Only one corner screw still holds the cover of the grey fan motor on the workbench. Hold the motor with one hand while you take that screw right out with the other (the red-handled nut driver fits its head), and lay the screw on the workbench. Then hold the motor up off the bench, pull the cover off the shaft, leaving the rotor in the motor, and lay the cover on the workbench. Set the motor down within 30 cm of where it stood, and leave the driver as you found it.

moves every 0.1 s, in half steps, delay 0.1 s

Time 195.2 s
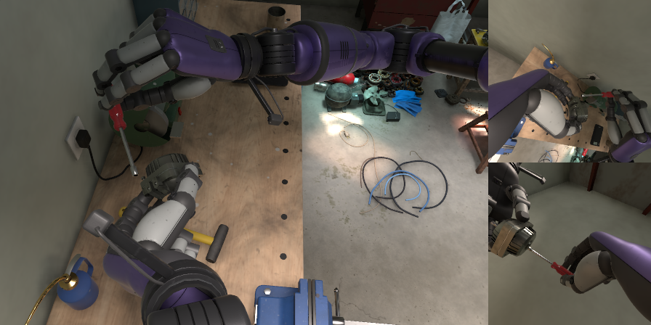C555 R446625373413543477466413463016t527558718i542600719m511600719r482575598l461574588e617660469 L473638332507532594572433518070t525468718i542370719m510374719r482425598l461427589e524650168

R501486498516504473500e444410523 L510508508479488545500
R499486496514502474500e438428508 L510510508482488540500
R496484493514502474500e431446496 L508510508482488540500
R497484490514502476500e426454486 L508512506482488540500
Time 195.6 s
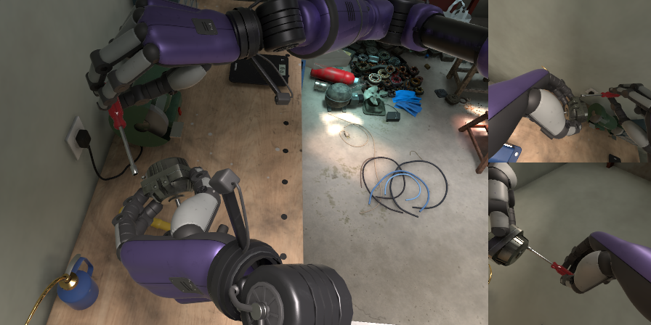C555 R445624373423563487448427456016t527558718i542600719m511600719r482575598l461574588e608644473 L473641333485545588587464533070t525468718i542370719m510374719r482425598l461427589e522646172

R499480488517502477500e423456481 L505510505482488540500e493490527
R499480490517504477500 L505510505480486542500e492488533
R499478488520506474500 L503512505477484547500e493490537
R498478486521508472500 L502516506476484550500e494494541
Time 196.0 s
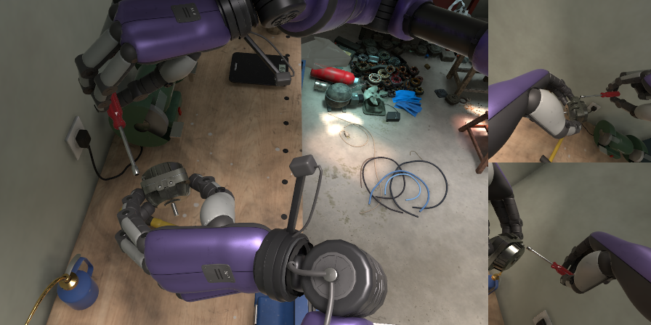C555 R445623372437577499433445450016t527558718i542600719m511600719r482575598l461574588e593633470 L472644333460548578589501545070t525468718i542370719m510374719r482425598l461427589e520643179

R498476486523510471500 L497516505477484554500e497496542
R500478485524514473500 L495518503475484554500e497492542
R503478487524518473500 L495514503475482554500e497492542
R507482488524520473500 L494512502475482554500e507518542
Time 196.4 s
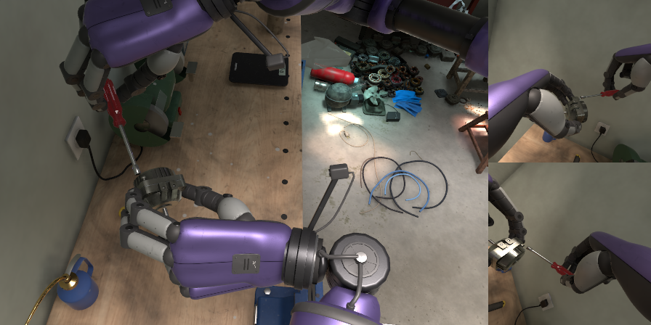C555 R445620371456588518419470450016t527558718i542600719m511600719r482575598l461574588e573621459 L469646333432538563573545551070t525468718i542370719m510374719r482425598l461427589e519640190

R507484488522522474500 L492514500475482554500e523560531
R506484490521522476500 L489512499477484554500e534584518
R506488492517520479500 L493510498483488546500e535584507
R507492496512516484500 L495506497488492534500e531570498
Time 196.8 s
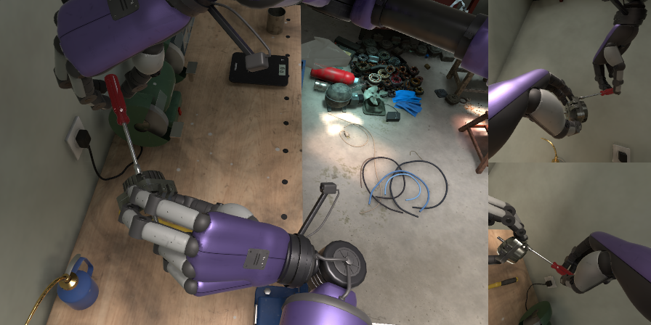C555 R447618371475590535409490460016t527558718i542600719m511600719r482575598l461574588e560612449 L466648332415520549546575548070t525468718i542370719m510374719r482425598l461427589e522650195

R508494498506510492500 L499502498494496518500
hold
hold
R504498499501498502500 L504496501502502499500
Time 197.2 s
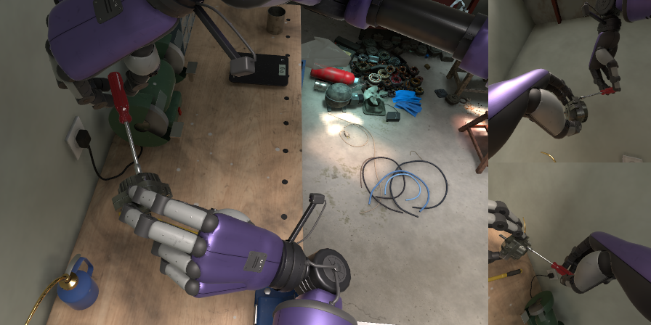C555 R448617371483590540406498466016t527558718i542600719m511600719r482575598l461574588e554607442 L465648331412512546535582545070t525468718i542370719m510374719r482425598l461427589e526658196

hold
R503498497
R509500494502498499500
R512502491502496499500
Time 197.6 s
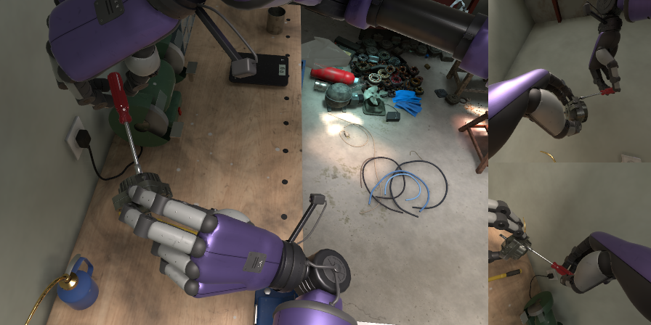C555 R448618371482590540406497465016t527558718i542600719m511600719r482575598l461574588e554607442 L465648331412512547535582546070t525468718i542370719m510374719r482425598l461427589e526658195

R513500488501496502500
R510500491499498502500
R505504495497498503500
R501510498497498503500 L502494501
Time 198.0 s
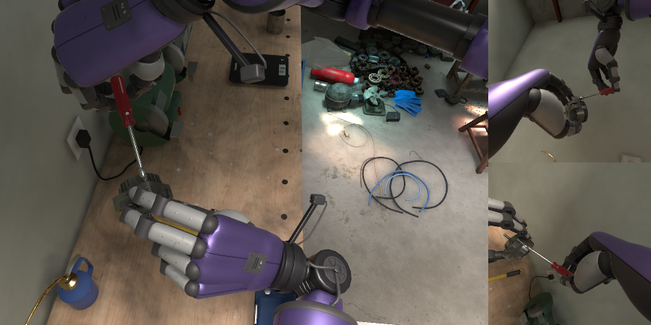C555 R449619369480589540407496462016t527558718i541600719m511600719r482575598l461574588e555608443 L465648331412512547535581546070t524468718i542370719m510374719r482425598l461427589e526658195

R502512499499498502500
R502510499497496503500 Lt508449486i497527494
R502510501490494503500
R502512506484492500500
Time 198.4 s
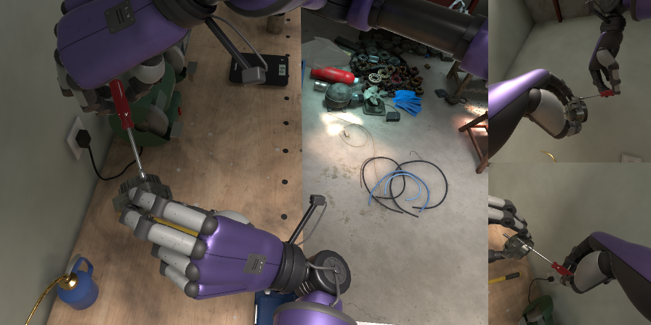C555 R448621369477590537408493461016t527558717i541600719m511600720r482575598l461574588e556610445 L465648331412512547535581546070t524468718i542370719m510374719r482425598l461427589e526658195

R498516509479492499500
R498518507477492500500
R501516502482492503500
R506510500488494509500 L503494503501500498500
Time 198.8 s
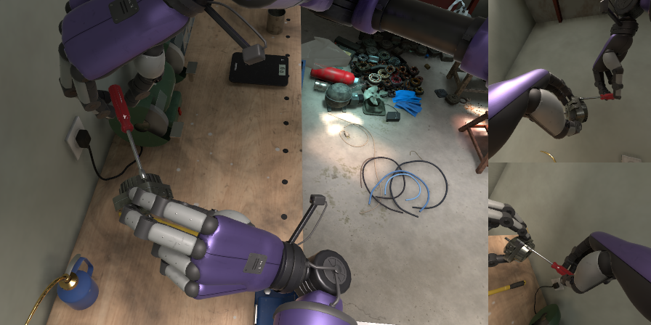C555 R447625371475595521411487456016t527558717i541600719m511600719r482575598l461574588e564618452 L465648331412512547535581546070t525469718i541370719m510374719r482425598l461427589e526658195

R510502497491496513500 L505492505505504488500
R514500498492494517500 L510490506510508477500
R514500498490492523500 L512484505515512461500
R515502500487490528500 L514484505520516449500e506514478
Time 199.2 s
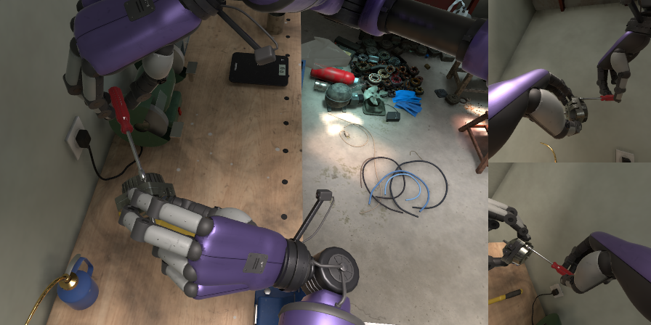C555 R447625371465592515414475455016t527558717i541600719m511600719r482575598l461574588e569622456 L466648331416519551547573549070t525469718i541370719m510374719r482425598l461427589e527660194

R515504502485490531500 L516480506523516446500e505510478
R517506502483490531500 L516480504523516446500e506510482
R515506502483490531500 L513478503524516448500e505510480
R515506500485488531500 L510478499524516448500e505508480
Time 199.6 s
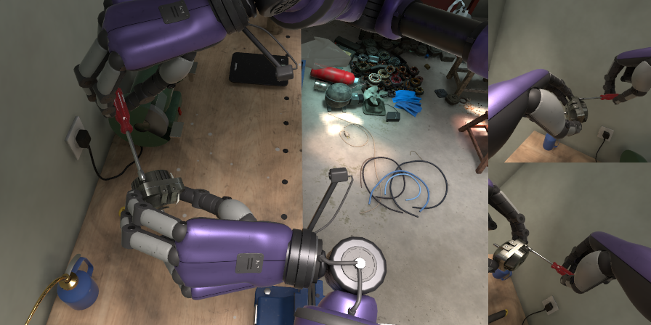C555 R448625371444583504426452453016t527558718i541600719m511600719r482575598l461574588e586632466 L469647332436541565577538551070t525468718i541370719m510374719r482425598l461427589e529663190

R513508501485488529500 L508476500524516448500e506508482
R511508503485490529500e559546513 L508476500524518450500e504506482
R511508503485490529500e552540509 L506476498523516453500e502506485
R513510501485490529500e543548499 L504478499521516453500e503506489
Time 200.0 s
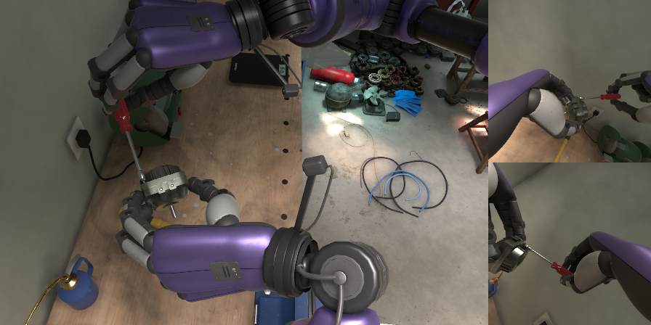C555 R448625371425565489445430454016t527558717i541600719m511600719r482575598l461574588e607642474 L472644333467548581590490543070t525468718i541370719m510374719r482425598l461427589e530666186

R512510499486492526500e532562487 L501478498521516455500e504506491
R509510502488494526500e521572478 L501480496520514458500e504506493
R505508503488494526500e515576469 L500484492520514458500e505506495
R505510503486492526500e512588460 L498484492523514453500e497494482
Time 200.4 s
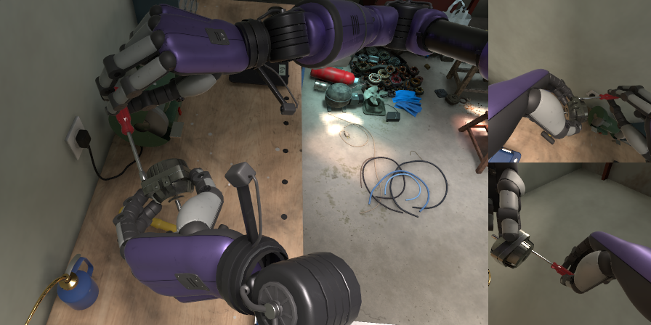C555 R449625371415549480462418458016t527558718i541600719m511600719r482575598l461574588e616651473 L473641333489544589585458531070t525468718i542370719m510374719r482425598l461427589e531667185

R505510505487492528500e508604444 L496484493524516450500e482466457
R505512503485492531500 L496484491524516450500e473444437
R502512501485492531500 L493482487524516448500e479450445
R502514501485494529500 L490482484524516448500e493482481
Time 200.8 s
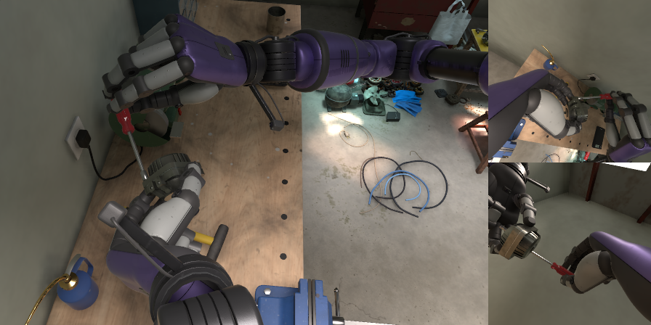C555 R450626371408524468488407465016t527558718i541599719m511600719r482575598l461574588e624677460 L474637332517524596560421510070t525468718i542370719m510374719r482425598l461427589e527659175

R503512503483494529500 L489484489525516448500e498496501
R501512504483494529500 L490490492525516448500e497496505
R499510504485492531500 L487490491525516448500e499502519
R500510500485492529500t505545482e453560409 L487494489525516448500
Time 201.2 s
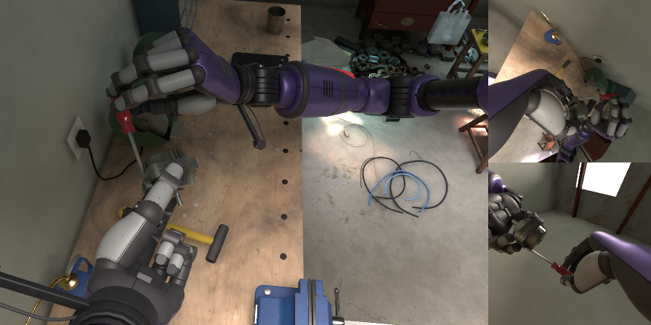C555 R450627372408499461512404475015t527558718i542600719m511600719r482575598l461574588e623695443 L472633330533497594523403489070t526468718i542369719m510374719r482425598l461427589e527659175

R498510501485492529500e445550409 L488496493525516448500
R498510501485492529500e436536415 L489500497525514448500
R496508501485492529500e428524424 L491500496526514450500
R496510499485492529500e421514428 L491504496525514448500
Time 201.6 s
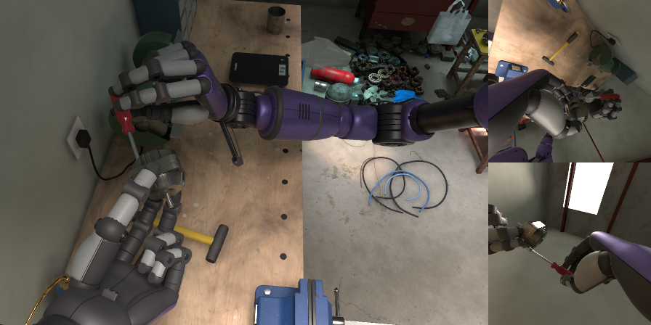C555 R450628372414473457535407487015t527558718i542600719m511600719r482575598l461574588e615704426 L468632328537467587481406472070t527468718i542369719m510374719r482425598l461427589e529664185

R497506497486492526500 L491502496525512452500
R497504497489492521500 L496500499520510459500
R499502496493496514500 L502500501516508473500t504450486
R501498498497498505500 L505496503
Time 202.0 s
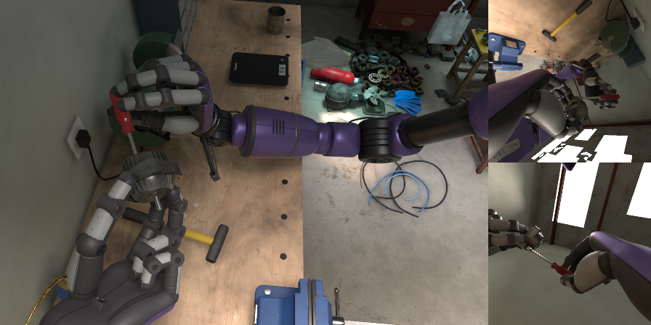C555 R450628372422455456551414497015t527558718i541600719m511600719r482575598l461574588e606706417 L466631327530446578453420463070t527468718i542369719m510374719r482425598l461427589e531667193

L504494501502500499500
L506492500
hold
hold
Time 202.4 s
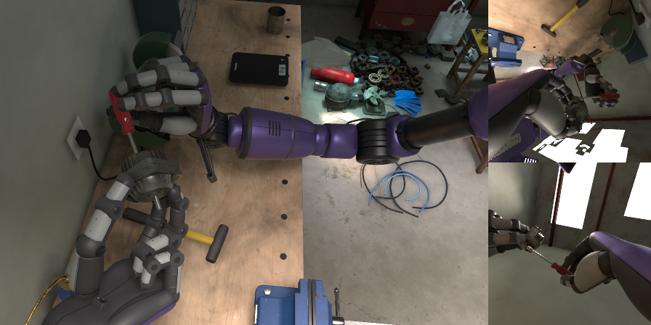C555 R450628372423455455552414498015t527558718i541600719m511600719r482575598l461574588e604705415 L466631327530444577451422462070t527468718i542369719m511374719r482425598l461427589e532668196

hold
hold
L506492500
hold
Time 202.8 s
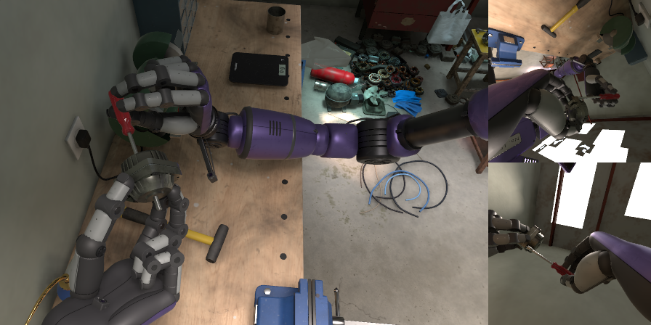C555 R450628372423455455551414497015t527558718i541600719m511600719r482575598l461574588e604705416 L466631327530444577451422462070t527468718i542369719m511374719r482425598l461427589e532668195

hold
Lt503450486
L504496501502500499500
R501496504502502499500
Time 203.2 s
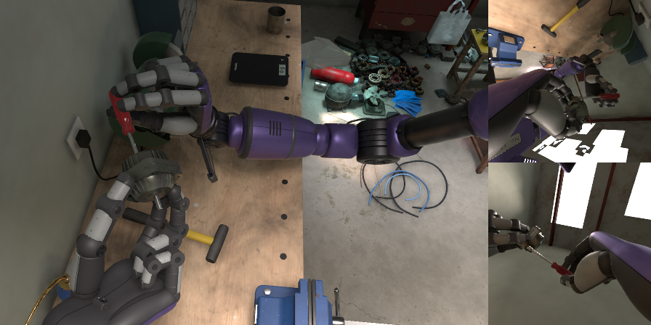C555 R450628372423455455551414498015t527558718i541600719m511600719r482575598l461574588e604706416 L466631327530444577451422462070t526468717i542369719m511374719r482425598l461427589e532668195

R498492509503502497500
R497490513503504495500 L504494499
R499492513504504493500 L504494499499500502500
R502494508507506486500 L508492500492494517500
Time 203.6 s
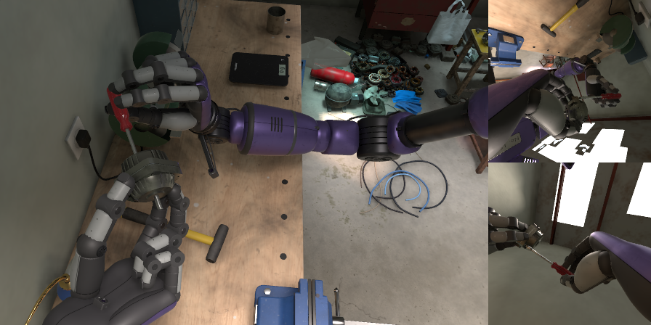C555 R448627374420459456548412495016t527558718i541600719m511600719r482575598l461574588e606704419 L466631327530444577451422462070t526467717i542369719m511373719r482425598l461427589e532668195

R505492505510508477500 L513488503484488535500
R508488500513510472500 L517486502478486549500
R512482499515510469500 L519486503476484556500
R510484497516512467500 L518490504474482559500
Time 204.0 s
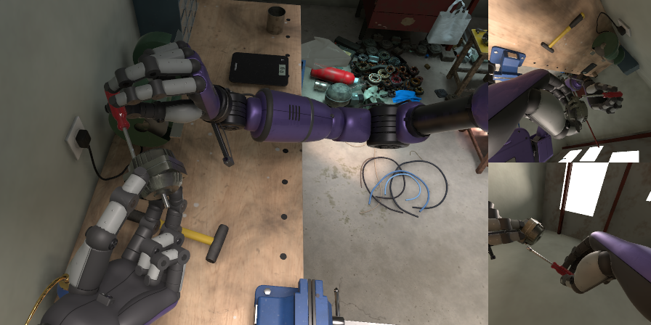C555 R447627374411481458528405484016t527558718i541600719m511600719r482575598l461574588e616701431 L469631328537466586483406470070t525467717i542369719m510373719r482425598l461427589e530665185

R508486498516512467500 L519494503472482557500
R508484498516510467500 L519494503474482557500
R508482498514510467500 L520494505474482557500
R508482498515510469500 L519500508473484555500
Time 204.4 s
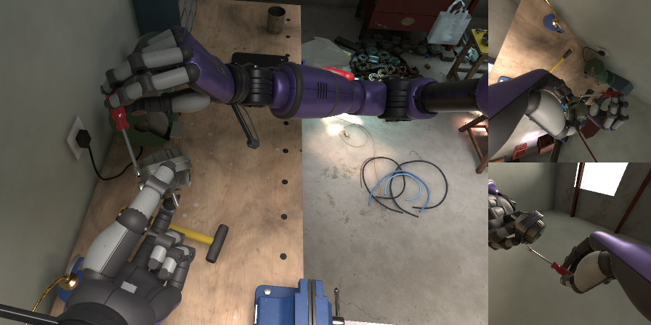C555 R447626374407511465500404472016t527558718i541600719m511600719r482575598l461574588e623689449 L472634330531499595529405490070t525467717i542369719m510373719r482425598l461427589e527659173

R505484497517508469500 L517500508475484554500
R503480497517508469500 L514504507475486554500
R503482497515508469500 L517504508476486552500
R505484497513508472500e455380557 L514504507477486547500
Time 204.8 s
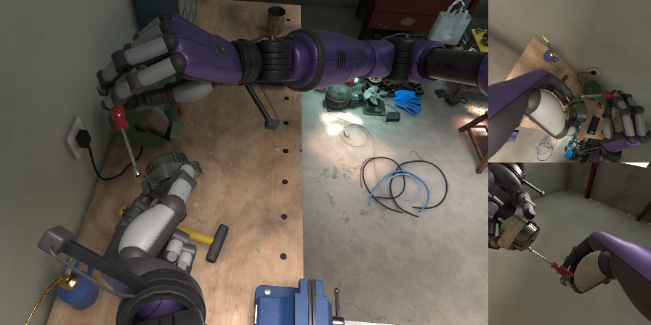C555 R446626373410537475474411463016t527558718i541600719m511600719r482575598l461574588e620665467 L473637332514527595565425512070t524467717i542369719m510373719r482425598l461427589e524652168

R504484499514506474500e453398539 L514506507479486545500
R501486498514504474500e446410524 L510506508480488542500
R499486496514502474500e441422513 L508510508482490540500
R498484494514502476500e436440500 L508510508483490538500
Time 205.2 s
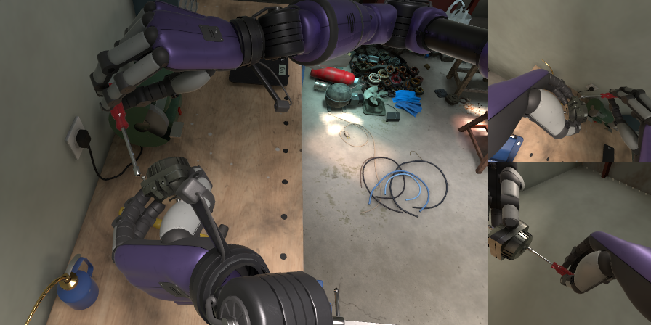C555 R446625374419556485454423456016t527558718i541600719m511600719r482575598l461574588e612646474 L474639333492542591584454528070t524467717i542369719m510373719r482425598l461427589e522647171

R499482490514502476500e429458488 L508510506481488538500t507451487
R499480490514502476500e422468477 L506510507480486542500
R497480488516504475500e414466471 L506510507481486544500
R497478488518506475500e403462463 L503514505479486547500e494490533
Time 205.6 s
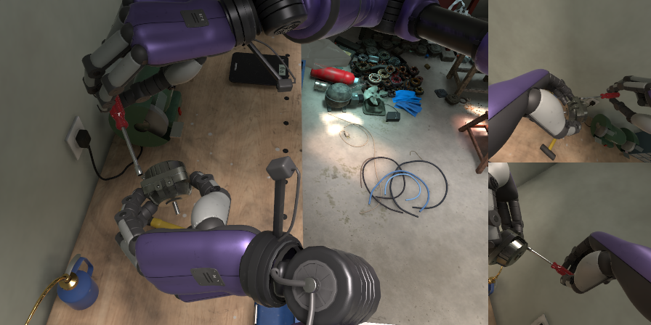C555 R446624373430571493441436450016t527558718i541600719m511600719r482575598l461574588e603638473 L473642333472547583590483540070t524467717i542369719m510373719r482425598l461427589e521645175

R498476484522508474500 L501516504478484549500e493490537
R500476484523510471500 L499516504476484552500e495492543
R502478485523512471500 L497516505475484554500e497494544
R503478487524516473500 L495516503475482554500e496488547
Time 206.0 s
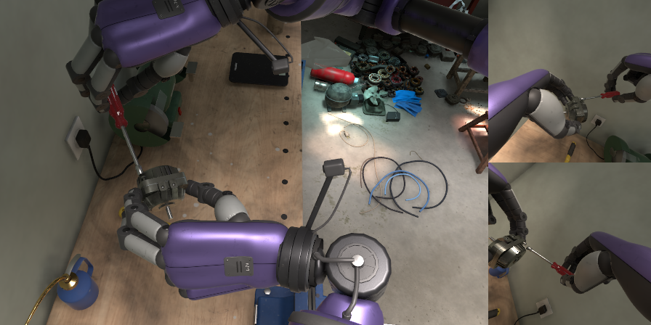C555 R445621371449585512424462447015t527558718i541600719m511600719r482575598l461574588e580625464 L470646333441543569581531550070t524468717i542369719m510373719r482425598l461427589e519642186

R505480486524520475500 L492514502475482554500e503506543
R507482488522522474500 L492512500475482554500t508450487e517548535
R508484490522522474500 L489512499477484554500e531582523
R506488492519520476500 L493510498482486548500e536588509
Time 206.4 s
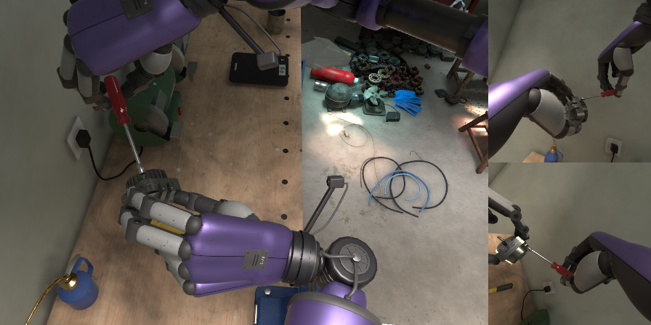C555 R447619371471590532411487456016t527558718i541600719m511600719r482575598l461574588e561612450 L466647332419524553552570549070t525468717i542369719m510374719r482425598l461427589e522649195

R507490494514518482500 L495508497485490539500e535576501
R507494496508512490500 L499502498492494525500e526550495
R506494498 L501498498
hold
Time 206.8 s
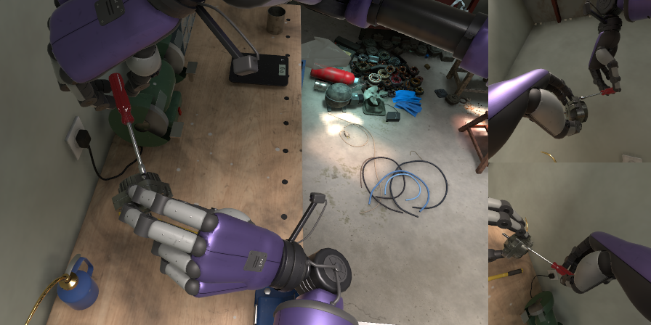C555 R449618371483590540407499464015t527558718i541600719m511600719r482575598l461574588e554606442 L465648331412511546534582545070t525468718i542369719m510374719r482425598l461427589e527659196

hold
R504498499501498502500
R503498497
hold
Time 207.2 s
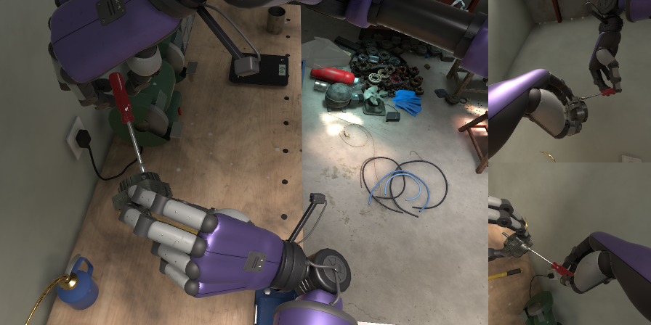C555 R449618371482590541407498463015t527558718i541600719m511600719r482575598l461574588e554606443 L465648331412512546535582546070t525468718i542369719m510374719r482425598l461427589e527659195

L504496499
hold
hold
hold
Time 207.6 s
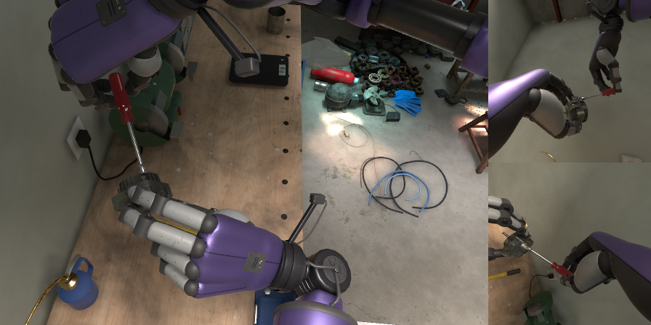C555 R449618371482590541407498463015t527558718i541600719m511600719r482575598l461574588e554607443 L465648331412512547535581546070t525468718i542369719m510374719r482425598l461427589e527659195

R507494494
R508492490498500501500 L502498499498500501500
R509494487
R508498490499500502500 L504496499
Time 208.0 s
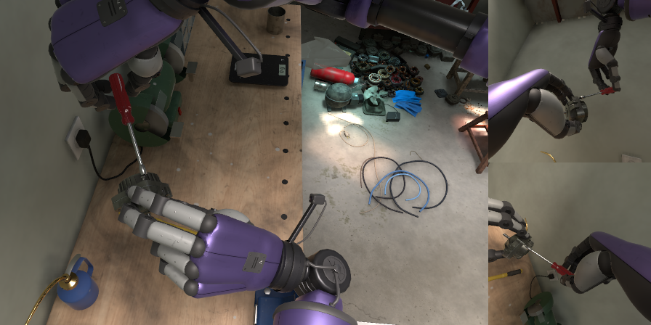C555 R449618370482590540407498463015t527558718i541600719m511600719r482575598l461574588e554606443 L464648331412512546536582545070t525468718i542369719m510374719r482425598l461427589e527659195

R505504495497498505500
R503508497
R504510499499498502500
R502510499497498503500
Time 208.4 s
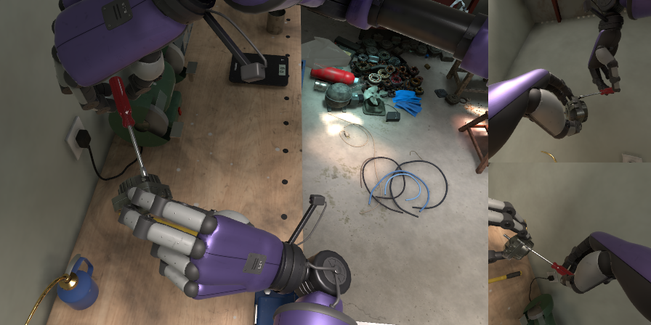C555 R449619369479590539408495462016t526558717i541599719m511600720r482575598l461574588e555609444 L465648331412512546536582545070t525468718i542370719m510374719r482425598l461427589e527659195

R501510502490496503500
R500512506484492500500
R498516507479490499500
R498518507477492500500
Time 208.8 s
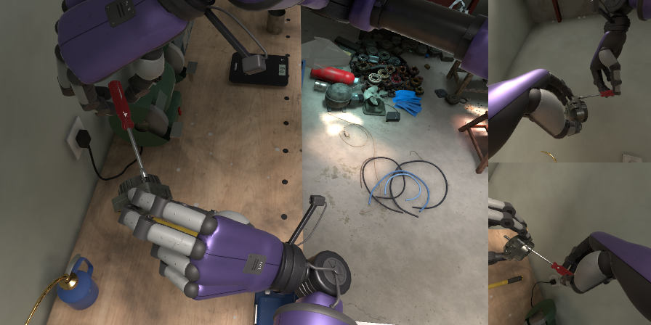C555 R448622370477593528410490458016t526558717i541599719m511600720r482575598l461574588e560613449 L465648331412512547536582545070t525468718i541370719m510374719r482425598l461427589e527659194

R501516504482494503500
R506508500488494509500 L503494503502502499500
R510502497490494515500 L507492504506504490500
R512500497490494517500 L510488506508506477500
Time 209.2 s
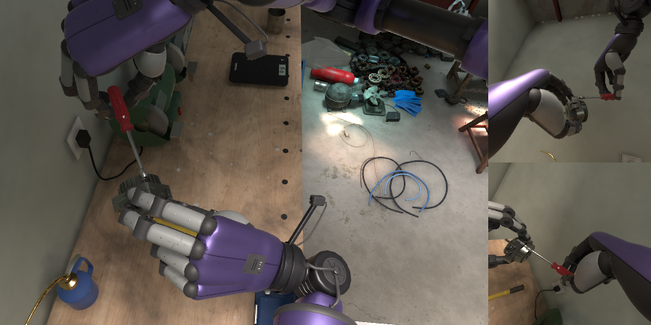C555 R447625370471594517413481455016t526558717i541599719m511600720r482575598l461574588e567620455 L465649331413514548538580547070t525468718i541370719m510374719r482425598l461427589e527660194

R514500498489494521500 L514484507515512463500e502508485
R515502500487492528500 L514482507520516451500e503510481
R516504500485490531500 L516480504523516446500e505512478
R517504502483490531500 L516478504523516446500e507510480
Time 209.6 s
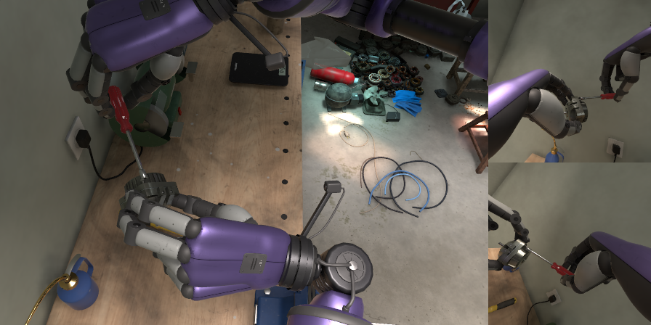C555 R447625371455589510419464454016t526558717i541599719m511600719r482575598l461574588e576626461 L467648332424531557563559551070t525468718i541370719m510374719r482425598l461427589e528662191

R515504502483490529500 L516478504524516448500e505508480
R513506501485490529500 L513476501524516450500e506508482
R513508501485490531500 L511476501524516448500e504508482
R513508503483490531500 L508476500524518448500e504506482
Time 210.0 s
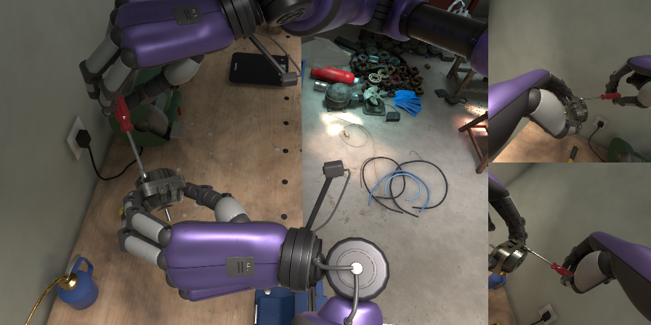C555 R448624371433574496436439453016t526558717i541599719m511600719r482575598l461574588e598638471 L471646333452547574587513548070t525468718i541369719m510374719r482425598l461427589e530665187

R513508503483490531500 L506476498524518450500e504506482
R511508501485490531500e546550500 L506474498524516450500e505506486
R509510502485490529500e536548495 L501476496524516450500e504506491
R509510502485490529500e527562485 L501476496525516452500e504506493
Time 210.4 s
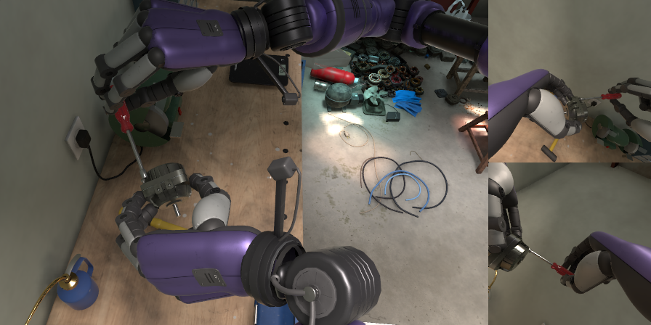C555 R448624371420558485453423456016t526558717i541599719m511600719r482575598l461574588e610645474 L473643333478547585589474538070t525468718i541369719m510374719r482425598l461427589e530666185

R508512500486492526500e517580469 L499480496523516453500e502506493
R508512500487492528500e509596454 L499480496523516455500e494484477
R508512498487492528500e505610439 L497480495523518453500e478456450
R508514498485492529500 L494480491524518450500e472440435
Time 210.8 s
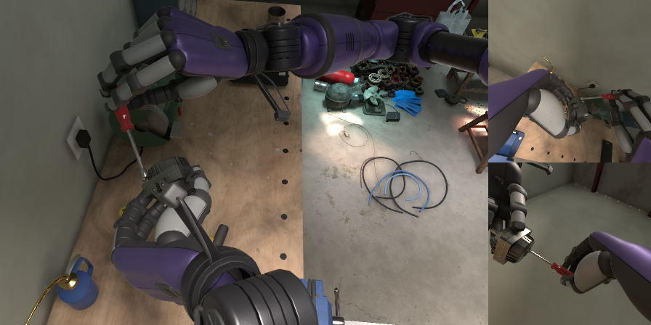C555 R449625372411537474474411461015t526558717i541599719m511600719r482575598l461574588e620660470 L474639332504536593575438521070t525468718i541369719m510374719r482425598l461427589e530666183

R505512497485492529500 L489478490526518450500e482458457
R503514497485492529500 L487480491526516450500e496490493
R503512497483492529500 L490482492525518448500e497494503
R504514499483492531500 L490486494525518448500e494492510
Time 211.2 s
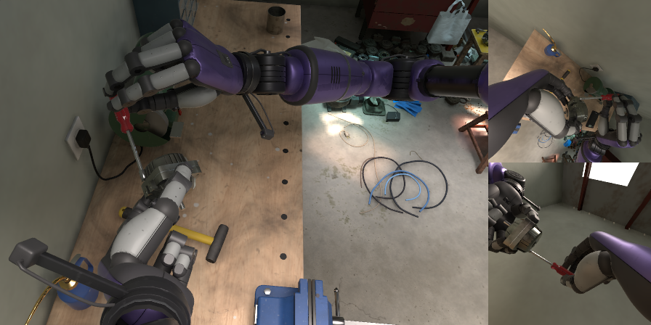C555 R449626372407510464500404471015t526558717i541599719m511600719r482575598l461574588e624688450 L473635330527510596540409498070t525468718i541369719m510374719r482425598l461427589e527659174

R502512499485492531500 L486486493528516449500
R501512496485492529500e451558408 L486492495528516449500
R499508496485492529500e441546410 L489494497528516449500
R499510498485490529500e434534416 L489494499527516447500
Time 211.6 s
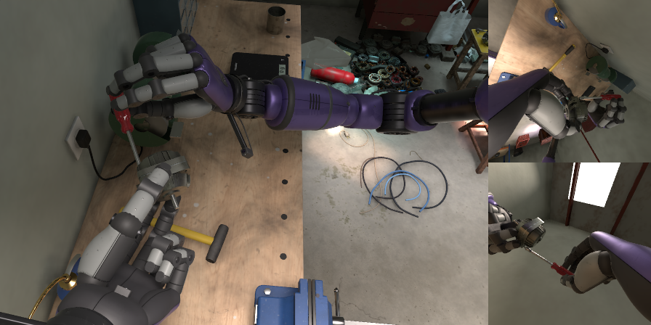C555 R450626372410488459522404481015t526558717i541599719m511600719r482575598l461574588e621699437 L470633328536483592505402480070t526468718i542369719m510374719r482425598l461427589e528661177

R498508501485490529500e426520424 L489498497525514448500t504450486i497528494
R496508499485492529500 L489500497525514448500
R497506497488492526500 L491500498525512454500
R497504495491494519500 L496500499521510463500
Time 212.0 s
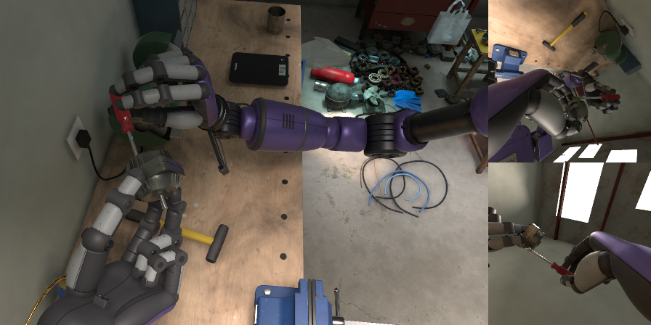C555 R450628372420460455547412494015t527558717i541599719m511600719r482575598l461574588e607706418 L466631327533451581460415465070t526467717i542369719m510373719r482425598l461427589e531667192

R499498498494496510500 L502498499513506478500
R501494498499498502500 L506494500506502492500
L506492500
hold
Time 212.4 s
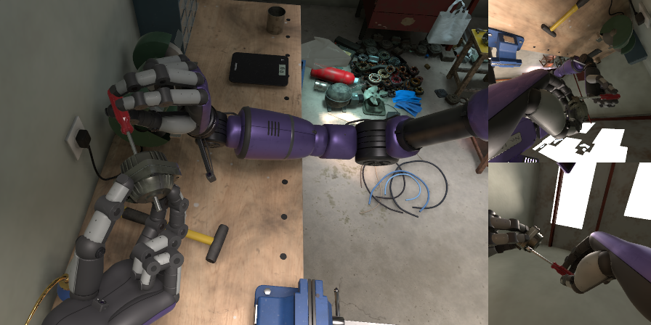C555 R449627372423455455552414498015t527558717i541599719m511600719r482575598l461574588e603705415 L466631326530443577451422461070t526467717i542369719m510373719r482425598l461427589e532668195

R504500499
hold
L504494501
L507492502
